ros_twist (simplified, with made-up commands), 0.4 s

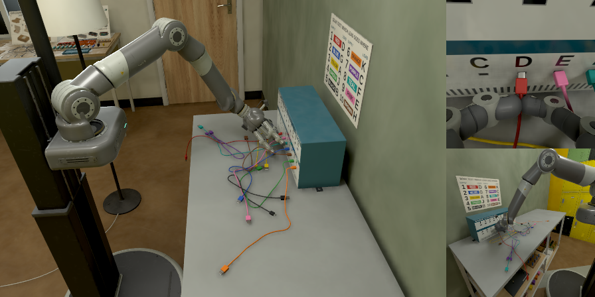R 756 316 57, 76 -12 -64, -12 -99 4, 0, tips 0 -11 158, 30 110 168, 0 9 162, -30 110 168. Base. Camera 509 -1015 893, 0 83 -55, 100 -4 -5

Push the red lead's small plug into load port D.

twist: {linear: {x: 0.003, y: -0.004, z: 0.016}, angular: {x: -0.02, y: -0.48, z: 0.16}}
gripper: {position: 0.000}
thumb: {thumb_x: 0.000, thumb_y: 0.000, thumb_z: 0.000}
index: {index_x: 0.000, index_y: 0.000, index_z: 0.000}
middle: {middle_x: 0.000, middle_y: 0.000, middle_z: 0.000}
ring: {ring_x: 0.000, ring_y: 0.000, ring_z: 0.000}
cmd_vel: {linear: {x: 0.000, y: 0.000}, angular: {z: 0.000}}
